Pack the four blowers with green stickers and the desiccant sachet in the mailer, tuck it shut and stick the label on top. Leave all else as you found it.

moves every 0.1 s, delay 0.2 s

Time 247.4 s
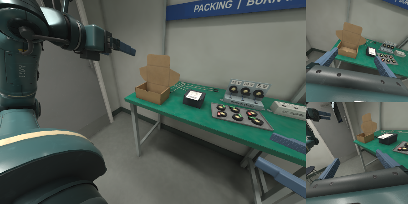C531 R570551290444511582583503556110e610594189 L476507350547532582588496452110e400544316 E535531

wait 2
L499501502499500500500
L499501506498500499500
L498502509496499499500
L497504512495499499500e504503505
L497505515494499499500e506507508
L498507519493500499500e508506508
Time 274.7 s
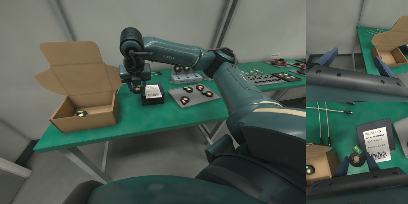C541 R482564352494592538598500518048e561532341 L366534301505550586600500494110e377539187 E469540

R450498486500496500500
R449498486500496500500
R449498486501497501500
R453498486501497501500
R457498488500497501500
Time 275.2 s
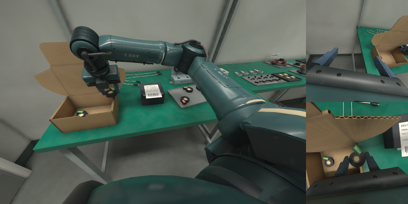C541 R454563344491592537597500524048e534526340 L366534301505550586600500494110e377539187 E469540

R467498491500498501500
R479499494500498500500
R490499497
R497500499
hold
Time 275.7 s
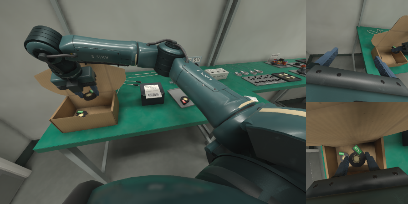C541 R436562339489592537596500528048e515525333 L366534301505550586600500494110e377539187 E469540

hold
R500507500
R500515500
R500524499
R500531499500499500500
R500535499
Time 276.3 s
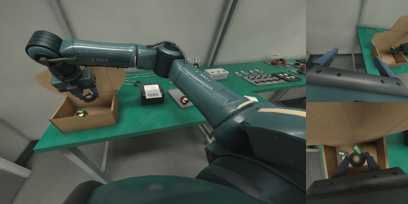C541 R436565339489592537596500528048e515526333 L366534301505550586600500494110e377539187 E469540

R500535500
R500528500
R500520500
R500514500
R500510500500500500511
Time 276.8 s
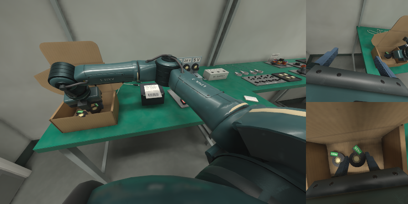C541 R436582339489592537596500529048e515535334 L366534301505550586600500494110e377539187 E469540

R500506500
hold
R500501500
hold
hold
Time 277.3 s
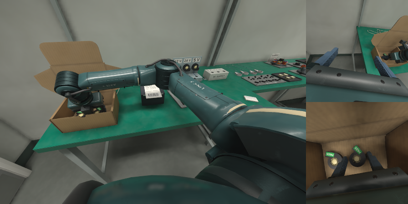C541 R436587339489592537596500529059e515537334 L366534301505550586600500494110e377539187 E469540

hold
R500491500
R500482500
R500470500
R500461500
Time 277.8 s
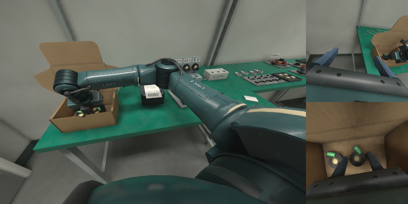C541 R436585339489592537596500529059e515537334 L366534301505550586600500494110e377539187 E469540

R501453500
R506452502500501500515
R522465506500503500500
R539483510500505500500
R548497512500506500500
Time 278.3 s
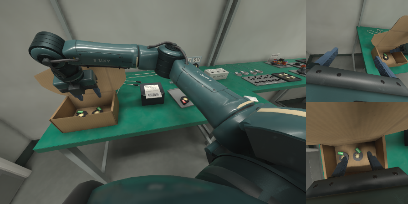C541 R438562339489592537596500528064e516526333 L366534301505550586600500494110e377539187 E469540

R550503512501506500500
R551506512500506500500e549497510
R551506512500506500500e550492506
R552506512500506499500e549497503
R551506512499506499500e547505501
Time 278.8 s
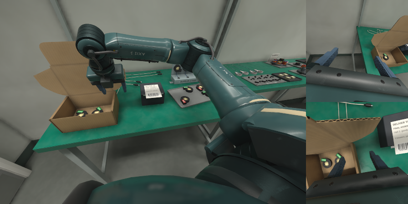C541 R465562346492592539598501517074e538524340 L366534301505550586600500494110e377539187 E469540

R551506513499506499500e548507498
R551506512500506500500
R551506512500506500500
R551506513500506499500
R550506512500506499500
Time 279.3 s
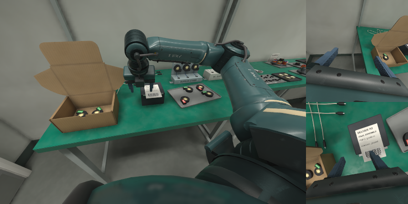C541 R493565352497592539600501506074e565526340 L366534301505550586600500494110e377539187 E469540

R550505512500506500500
R551505512500506500500
R551506512500506499500
R550506512500506499500
R551506513500507500500
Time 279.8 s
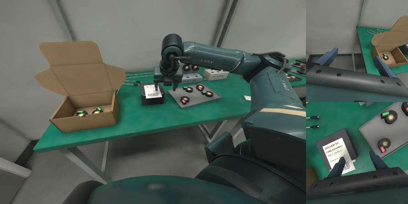C541 R521568359501592539600500495074e591532330 L366534301505550586600500494110e376539187 E469540

R551506512500506500500
R550505512500506500500
R550505512500506500500
R550505512500506499500
R551506512500506499500
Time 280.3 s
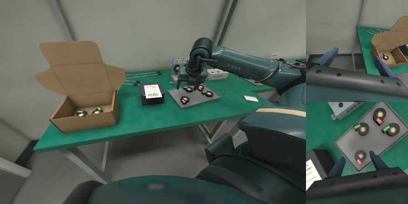C541 R549571366506592539599501483074e610537314 L366534301505550586600500494110e377539187 E469540

R550506512501506500500
R547505511501506500500
R542504510500505500500
R531503508500504500500e505505489 Le499500500
R521502505500503499500
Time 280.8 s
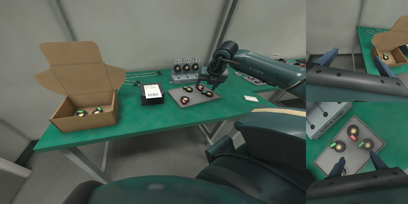C541 R576574373511592539596500473074e620539299 L366534301505550586600500494110e376539187 E469540

R510501503
R503500501
hold
hold
R501508503
R503517506
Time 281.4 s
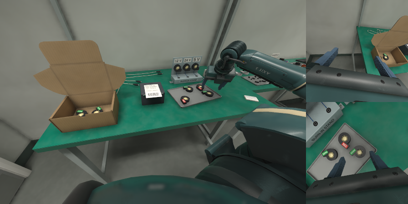C541 R584574375512592538595500470074e622539295 L366534301505550586600500494110e377538187 E469540

R503523509
R503524510
R503520508
R502512505
R500506502
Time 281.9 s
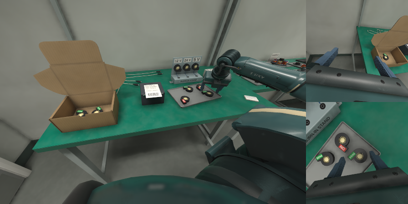C541 R585583378513592538595499470074e621539296 L366534301505550586600500494110e377538187 E469540

hold
R500500500
R500500500500500501496
hold
R500500500500500500496
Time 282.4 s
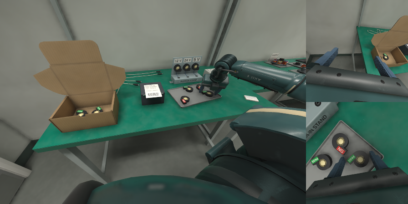C541 R586587380513592538595500470074e621539297 L366534301505550586600500494110e377538187 E469540

hold
R500501500500500500496
hold
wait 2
R500492500500500500496
R499483500
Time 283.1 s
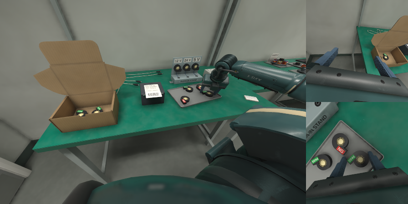C541 R586587380512592538595500470065e621539296 L366534301505550586600500494110e377538187 E469540

R492474499500499500500
R483470496500498500500
R468477492500496500500
R455488489500494500500
R449493488500493499500
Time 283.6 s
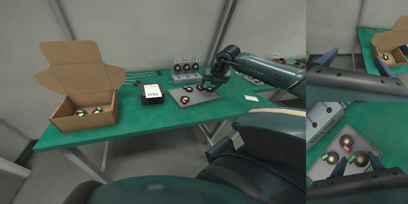C541 R582577379511592538596500471065e620539298 L366534301505550586600500494110e377538187 E469540

R449494488500493500500
R449494488500494501500
R449494487500494500500e479494527
R449494487500493500500e477491527
R449493488500493500500e475490527
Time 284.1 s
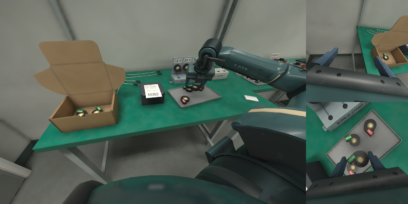C541 R555572372507591540598500483065e613538310 L366534301505550586600500494110e376538187 E469540

R450493488499493500500
R450493488500493500500
R450494487500493501500
R450493487500494501500
R448493487500494500500
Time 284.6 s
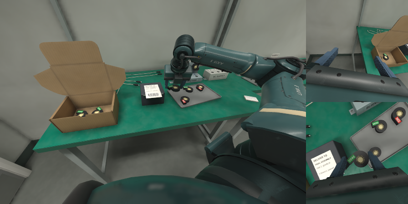C541 R527569365502592540600499496065e597533326 L366534301505550586600500494110e377538187 E469540

R449494487500493500500
R450495487500493500500e458489516
R449495487500493501500
R448495486500493501500
R450496486500493500500
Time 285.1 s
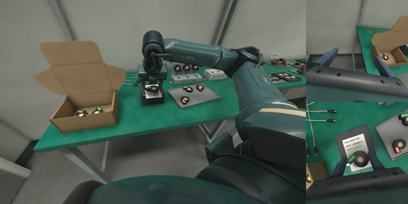C541 R499565358497592540600499508065e575529338 L366534301505550586600500494110e377538187 E469540

R450497485500493500500
R450498485500493501500
R449498485500493501500
R449498485500493500500
R449497484501494500500
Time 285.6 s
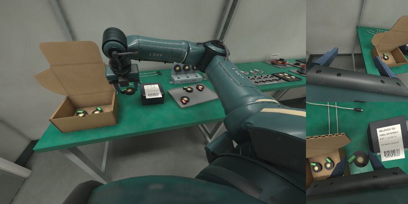C541 R471563350492592539598500521065e549525341 L366534301505550586600500494110e377538187 E469540

R450498484501494501500
R453498485500493501500
R459498488500494500500
R468498491500496500500
R478499493500497501500
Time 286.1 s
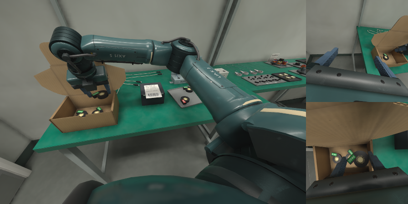C541 R444562341487592538594500533065e523524336 L366534301505550586600500494110e377538187 E469540

R489499497
hold
hold
R501500500
R501501500
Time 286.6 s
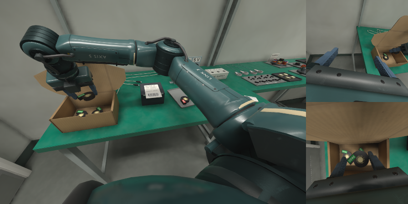C541 R433562338485592537593500537065e514523332 L366534301505550586600500494110e377538187 E469540

R501506500
R500513501
R500522501
R501529500
R501531500
R500530500
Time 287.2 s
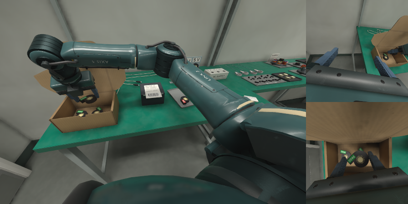C541 R434567338485592537593500537065e515526333 L366534301505550586600500494110e377538187 E469540

R500524500e500507501
R500518500e501505501
R500512500
R500510500500500500511
R500506500
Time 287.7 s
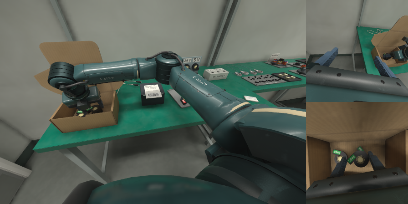C541 R434582338485592537593500537065e515532334 L366534301505550586600500494110e377538187 E469540

hold
hold
R500500500
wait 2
R500492500
R500483500
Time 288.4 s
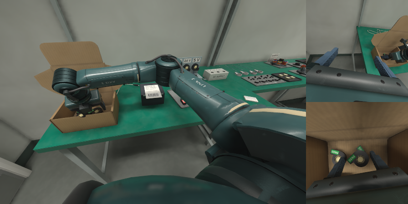C541 R434585338485592537593500537076e515534334 L366535301505550586600500494110e377538186 E469540

R500471500
R501461500500500500496
R505456501
R511457502500500500496
R527470505500499500500
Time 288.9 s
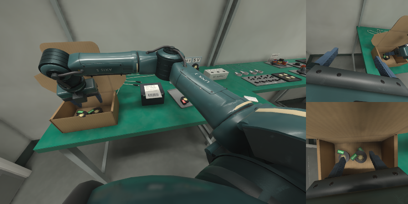C541 R434570338485592537593500537072e515528334 L366535301505550586600500494110e377538186 E469540

R542488507500498500496
R550499509500498500500
R550503508500497499500
R550505509500497499500
R550505511500498500500
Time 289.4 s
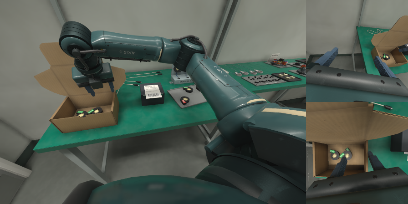C541 R453560342483591537592501540064e531523339 L366535301505550586600500494110e377538186 E469540

R550506513499498500500
R549506514499497499497
R547506515500497499500
R547506517500498500500
R547507519500498500500
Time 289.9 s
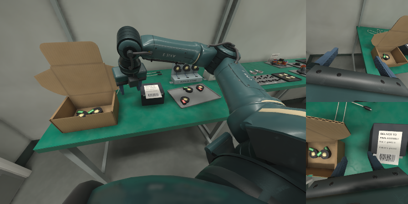C541 R481563348482592536590500545061e560528341 L366535301505550586600500494110e377538186 E469540

R547507520500497499500
R545507520500497499500
R545508520500498500500
R546507521500498500500
R547507521500497500500
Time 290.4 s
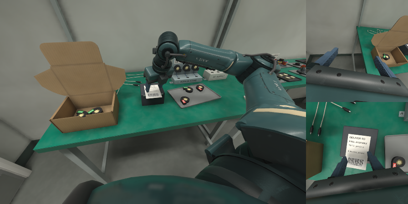C541 R506567359480591535587500549061e587533333 L366535301505550586600500494110e377538186 E469540

R545507520500497500500
R546507520500498500500
R545507520500498500500
R546507521500497500500
R545507521
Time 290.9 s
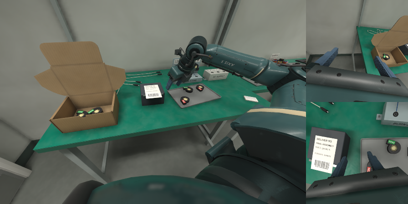C541 R532570371478591534585500553061e607537318 L366535301505550586600500494110e377538186 E469540

R546507521500498499500
R543506519500497499500
R538506517500498500500
R529505512500499500500
R519503508500499500500
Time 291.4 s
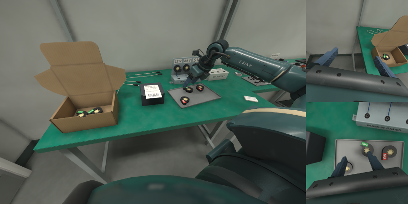C541 R556574382477591533582500557061e615538307 L366535301505550586600500494110e377538186 E469540

R509501505
hold
hold
hold
R499505501
R497511503
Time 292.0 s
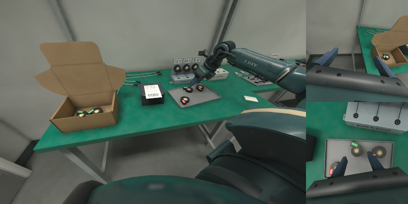C541 R563575385476591533581500558061e617538305 L366535301505550586600500494110e377538186 E469540

R495517506
R495520508
R496519507
R496515505
R497511504
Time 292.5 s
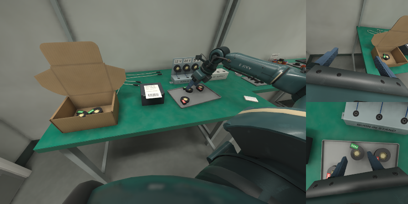C541 R562582387476591533581500558061e616538307 L366535301505550586600500494110e377538186 E469540

R498508503
R499504501
hold
hold
R500500500500500500496
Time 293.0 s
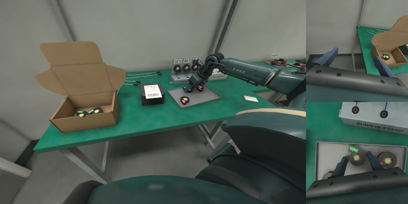C541 R560588389476591533581500558061e614539308 L366535301505550586600500494110e377538186 E469540

hold
R500501501500500500496
hold
R500500500500500500496
hold
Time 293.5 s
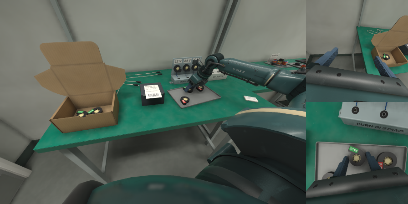C541 R560588389476591533581500558053e614539308 L366535301505550586600500494110e377538186 E469540

R500500500500500500496
hold
R500500500500500500496
hold
R500500500500500500496
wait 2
R500492500
R499482499
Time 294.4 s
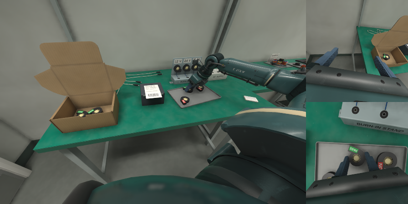C541 R560588389476591533581500558047e614539308 L366535301505550586600500494110e377538186 E469540

R492473496500499500500
R483469492500497500500
R469476485500496500500
R458485478500495500500
R453490475500494500500
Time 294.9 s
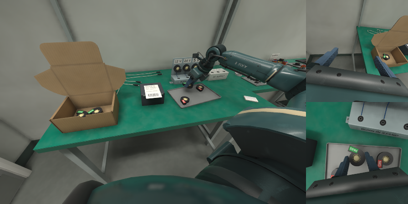C541 R557577387476591533580500560047e614538309 L366535301505550586600500494110e377538186 E469540

R453490476500494500500
R453490476500494500500
R454491476500494500500
R453490476500493500500e479496521 Le500501500
R453490476500494500500e476493521
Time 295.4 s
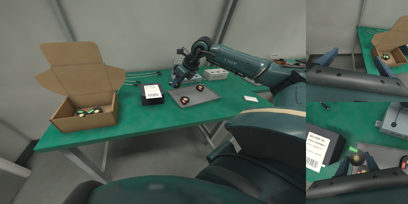C541 R532571375473591530574500568047e607538317 L366535301505550586600500494110e377538186 E469540

R453490475499494500500
R453491476499494500500
R454490476500494501500
R453490476500494501500
R453491476500494500500
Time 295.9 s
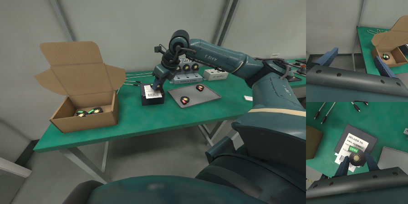C541 R506565361470592526565500576047e593536330 L366535301505550586600500494110e377539187 E469540

R452492477500494500500
R452493479500494500500
R451494480500493501500e454492511
R450497482500493501500e454490507
R449499485500494501500e453495505 Le499499499
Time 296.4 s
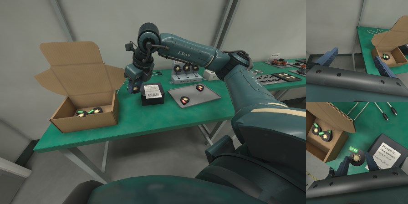C541 R480560348467592523556500583047e569533340 L366535301505550586600500494110e376539187 E469540

R448501487501494500500e450497502
R448503489501494500500e451497498
R451505491500494501500 Le499500499
R456504493500495501500
R467503495500496501500
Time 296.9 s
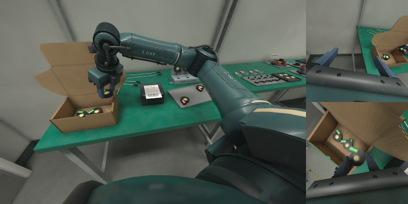C541 R452560340465592519546500589047e542529342 L366535301505550586600500494110e377539187 E469540

R477503496500497500500
R489501499
R497500500
hold
hold
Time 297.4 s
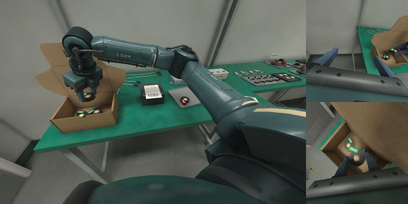C541 R436562337463592516540500592047e528530339 L366535301505550586600500494110e377539187 E469540

R501508500
R501517500
R501527499
R501532499
R501530499
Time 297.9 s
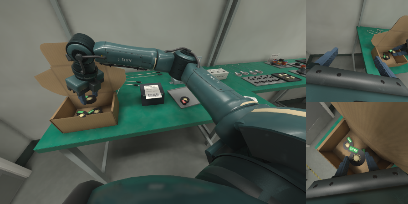C541 R436567337463592516540500592047e528531339 L366535301505550586600500494110e377539187 E469540

R501524500
R500517500
R500512500500500501511
R500506500
R500502500500500500500
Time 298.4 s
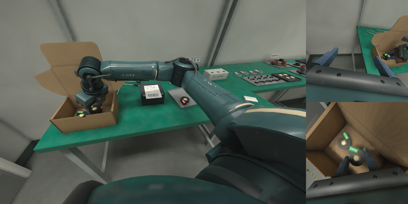C541 R436581337463592516540500592047e530539340 L366535301505550586600500494110e377539187 E469540

hold
hold
hold
R500492500
R500482500
R500470500
